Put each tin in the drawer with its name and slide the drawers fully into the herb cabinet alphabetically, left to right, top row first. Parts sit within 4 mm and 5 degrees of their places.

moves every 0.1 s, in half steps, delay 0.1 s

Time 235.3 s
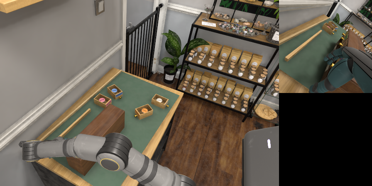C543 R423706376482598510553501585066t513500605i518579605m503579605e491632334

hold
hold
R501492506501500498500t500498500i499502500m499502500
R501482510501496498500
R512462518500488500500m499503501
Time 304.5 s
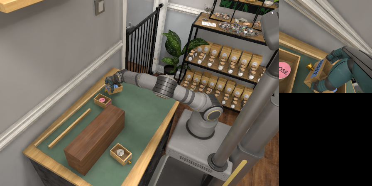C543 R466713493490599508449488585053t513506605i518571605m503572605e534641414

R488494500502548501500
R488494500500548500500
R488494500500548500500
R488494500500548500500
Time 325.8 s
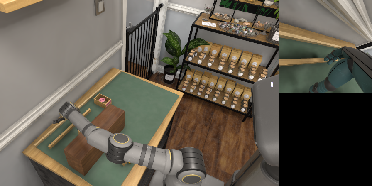C543 R430721429514599496482506598066t512500605i518579606m503579605e492664356

hold
hold
R515498495498500496500
R528500487495500492500
R542500479493500488500
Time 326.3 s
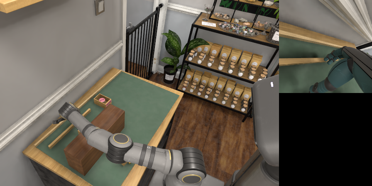C543 R432721429515599496482507598066t512500605i518579606m503579605e492663354

R551500473491500485500
R553498473489500484500
R551500476490500482500
R540500483491500485500
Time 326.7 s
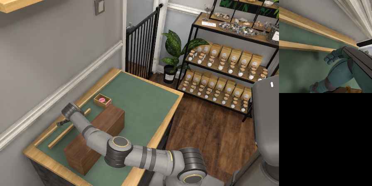C543 R440721424523597491483513598065t513501605i518579606m503579605e492659348

R528502487493500488500
hold
hold
Rt498497499
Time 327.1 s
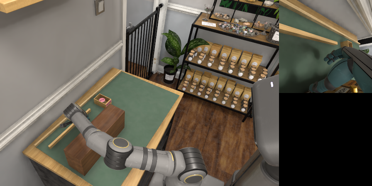C543 R444721421529595487484518597064t515502605i518579606m503579605e492658347

Rt497496499
hold
Rt496493499i500502500m500502500
R498496506500502500500t496492499
R497492512502504501500t495492499
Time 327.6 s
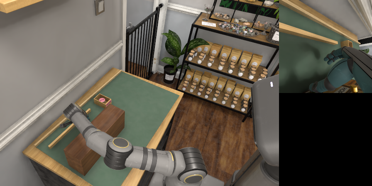C543 R444721422530595487484518597066t515501605i518580606m503580605e492659347

R495488526506512506500t495492498
R499484535511518509500t495494498
R505482544516526513500t498497499e496518514
R513482549517532514500t502502501e498518511
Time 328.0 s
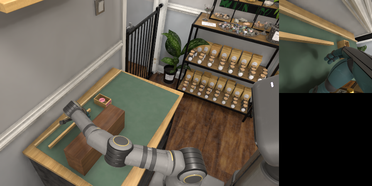C543 R444719427524596489493513599074t510494603i518581606m503581605e492660350

R517484551519536515500t503504501
R520486551522538514500
R520488551523538512500
R520490551524538511500
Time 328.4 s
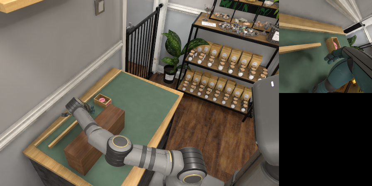C543 R447716436515599497515501599070t512498604i518581606m503581605e491663353

R520494551523538508500
R519496548523536508500
R518498545523536505500
R516500541521534504500
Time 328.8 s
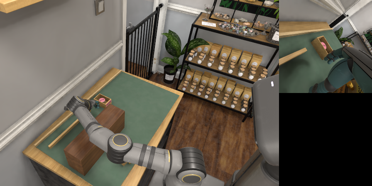C543 R450716444511599508537488592070t513498604i518581606m503581605e492668359

R512500534518526502500
R508502524511518502500
R506500513506510502500
hold
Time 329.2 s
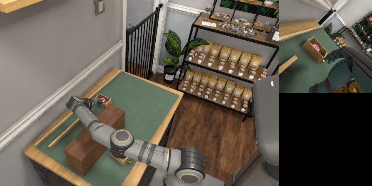C543 R452716449511598515548482586070t513498604i518581606m503581605e494670365

hold
hold
B500499500
B500491500
B500476500
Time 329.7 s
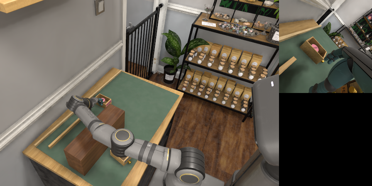C543 R452716450511598515549481585070t513498604i518581606m503581605e495671367

B500460500
R503500507 B500450500
B500449501
B500456501
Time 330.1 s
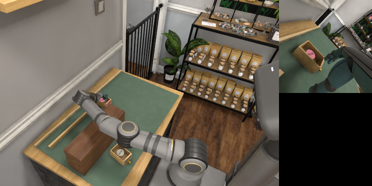C543 R458716462511598515549481585070t513498604i518581606m503581605e500671379

B500470500
B500487500
hold
hold
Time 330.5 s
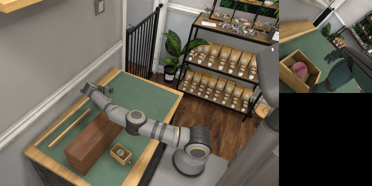C543 R464716474511598515549482585070t513498604i518581606m503581605e506671390

hold
hold
hold
hold
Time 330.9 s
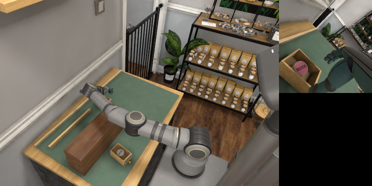C543 R463716474511598515549481585070t513498604i518581606m503581605e506671390

R500514500
R499530502
R499544502
R501548503
R500540500
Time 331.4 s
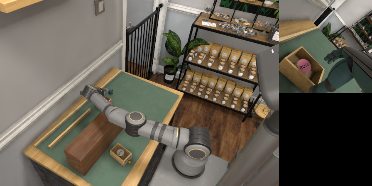C543 R463721474511598515549481585070t513498604i518581606m503581605e507674392

R500528500
R500514500
hold
hold
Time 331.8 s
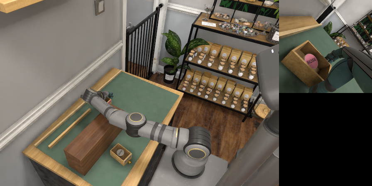C543 R463726474511598515549481585070t513498604i518581606m503581605e507675392

R502500501
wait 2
Rt500504500i500499500m500497500
Rt500506500i500496500m500495500
Rt500506500m500495500
Rt500506500i500497500m500495500
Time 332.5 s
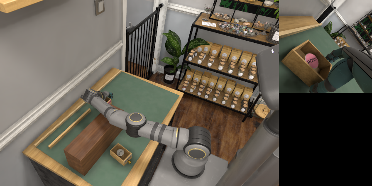C543 R463726474511598515549481585062t513503604i518578606m503577605e507675392

Rt500506500i500496500m500495500
Rt500506500m500495500
Rt500501500i500497500m500501500
Rt500501500i500501500m500499500
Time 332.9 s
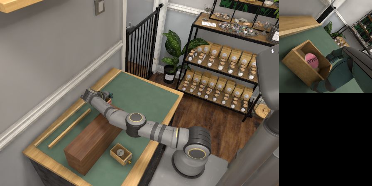C543 R463726474511598515549481585057t513505604i517575606m503575605e507675392

Rt500510500i500496500m500497500
Rt501519499i500490500m500493500
R500498500502500501500t501526497i500485499m500491499
R500492500504500505500m500490498
R500486500506500509500t501524496i500485499m500489498
R502476501
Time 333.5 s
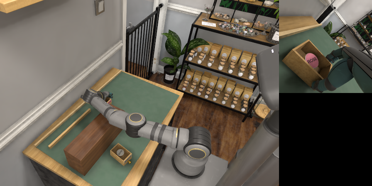C543 R463725474510598516549481585053t513508605i518573605m503574605e506675389

R503472499m500491499
R503478499
hold
R500494500
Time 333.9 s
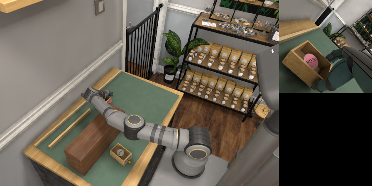C543 R463721474507598518550481585053t513508605i518573605m503574605e505673387

hold
hold
R498496496500494500500
R494494491500486500500
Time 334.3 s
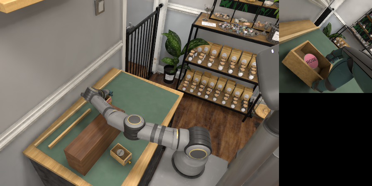C543 R463721474507598518550481585053t513508605i518573605m503574605e505673386

R488488482500476500500
R485484476500466500500
R482480469500458500500
R481480466500454500500
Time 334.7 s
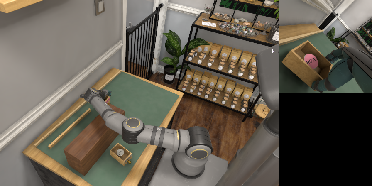C543 R461720471505598519539481590053t513508605i518573605m503574605e504671380

R480482465500454500500e501472429
R480486465501454498500e503470440
R480490465501454498500
R480494465500452500500
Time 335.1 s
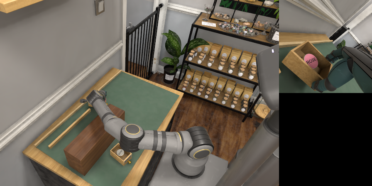C543 R457716465500598520509480598053t513508605i518573605m503574605e503663365

R480494465500452500500
R478494467500452500500
R478496467500454500500
R478496467498454499500
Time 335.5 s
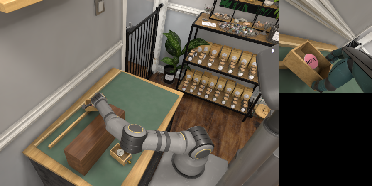C543 R453716459495598519484480597053t513508605i518573605m503574605e505656362

R478496467498454499500
R478496467498452499500
R478496467500452500500
R478496467500452500500
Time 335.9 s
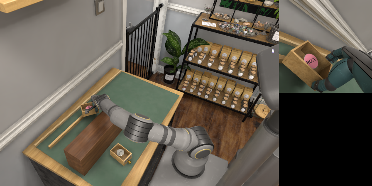C543 R449716452490598516455481587053t513508605i518573605m503574605e511638368

R478494467500452500500
R477494466500452500500
R477492466500452500500
R477492466499452502500
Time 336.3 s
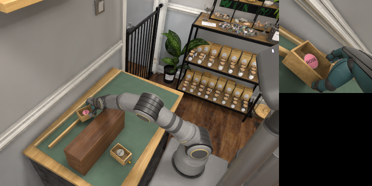C543 R445715446486598513432481571053t513508605i518573605m503574605e520628383

R477492466497452501500
R478494467497452501500
R477496466498452499500
R478496467500452500500
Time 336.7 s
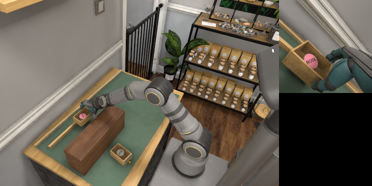C543 R441714441484598509416481552053t513508605i518573605m503574605e527626394

R477498466500452500500
R478498467497452501500
R477498466497452501500
R477498469497452501500
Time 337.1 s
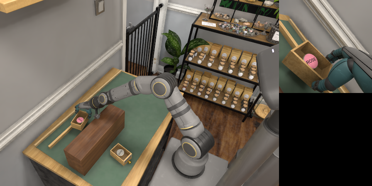C543 R437714434482598504404481522053t513508605i518573605m503574605e534631409

R478498467500452500500
R478500467500452500500
R477500466500452500500
R477500466498452499500
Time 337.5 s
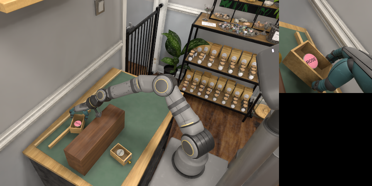C543 R433713429481598500402481497053t513508605i518573605m503574605e535636414

R477500466498454499500
R477500466500454500500
R477500466500454500500
R477500466500452500500
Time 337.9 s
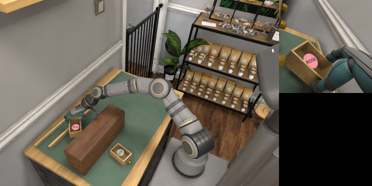C543 R428713422483598494408482466053t513508605i518573605m503574605e530647418

R477500466499452502500
R478500467499452502500
R483500463500452500500
R492500461502454501500
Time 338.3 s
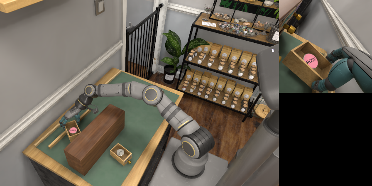C543 R425713417485598490419481444053t513508605i518573605m503574605e524655415

R500500460502456501500
R508500462501458503500
R511500469501466503500
R511500476502476501500
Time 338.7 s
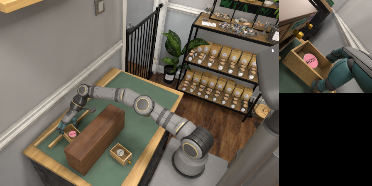C543 R424714409487598486440481422053t513508605i518573605m503574605e515666407

R506500487502488501500
R504500493500494500500
hold
hold
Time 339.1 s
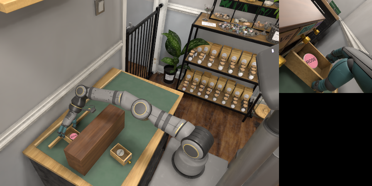C543 R425714407488598486446482418053t513508605i518573605m503574605e514666406

Rt502524496i499485499m501490499
hold
R499496502505502503500
R504496500511506505500
R510496499511504505500
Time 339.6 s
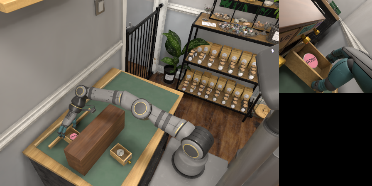C543 R425714407486598488446483418053t513508605i517573605m504574605e516663408

R515498495
R513498494
R512498496
R509494501
